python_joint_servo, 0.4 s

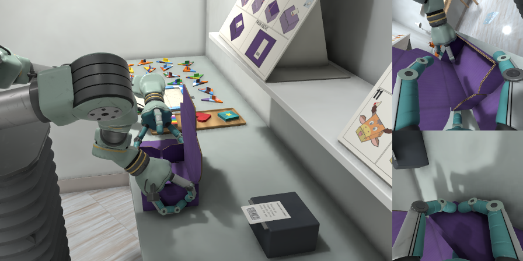R joints 108 10 -137 117 -164 78 142, 558 -68 780, 71 -2 -71, -59 53 -61, 10, tips 0 -11 132, 10 4 131, -13 10 132. L joints 51 49 -53 94 -72 69 152, 505 117 843, 3 -94 -35, -87 15 -48, 138, tips 0 80 146, 52 -30 150, -79 -46 140. Torso joints 235. Base. Camera 457 -900 1386, 13 89 -44, 99 -14 1
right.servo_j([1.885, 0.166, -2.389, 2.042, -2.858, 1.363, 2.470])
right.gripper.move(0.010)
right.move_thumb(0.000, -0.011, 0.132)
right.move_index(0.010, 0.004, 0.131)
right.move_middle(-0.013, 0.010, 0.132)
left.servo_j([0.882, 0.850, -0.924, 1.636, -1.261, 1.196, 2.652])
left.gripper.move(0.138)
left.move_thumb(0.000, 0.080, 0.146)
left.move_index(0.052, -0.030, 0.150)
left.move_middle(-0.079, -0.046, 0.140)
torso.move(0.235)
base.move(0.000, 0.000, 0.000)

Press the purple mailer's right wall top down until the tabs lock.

right.servo_j([1.877, 0.165, -2.394, 2.043, -2.877, 1.370, 2.478])
right.gripper.move(0.007)
right.move_thumb(0.001, -0.011, 0.132)
right.move_index(0.008, 0.004, 0.130)
right.move_middle(-0.012, 0.009, 0.132)
left.servo_j([0.883, 0.850, -0.924, 1.636, -1.261, 1.197, 2.657])
left.gripper.move(0.120)
left.move_thumb(0.002, 0.072, 0.149)
left.move_index(0.048, -0.028, 0.151)
left.move_middle(-0.070, -0.034, 0.145)
